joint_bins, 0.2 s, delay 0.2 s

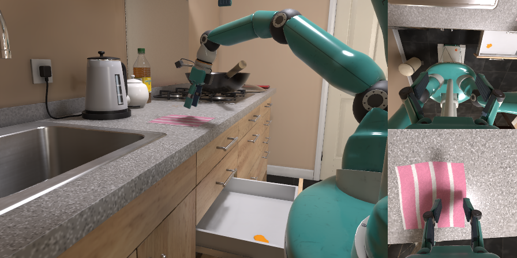R joints 25 39 54 -12 62 -22, 611 -494 965, 31 -2 -95, -4 -100 0, 48. L joints -48 26 63 -14 107 45, 371 -8 1215, 0 0 -100, 0 -100 0, 96. Torso joints 501. Camera 206 532 1103, 35 -91 -21, -93 -36 0

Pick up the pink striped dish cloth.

129 132 130 127 122 130 126 128 127 129 128 128 128 255 128
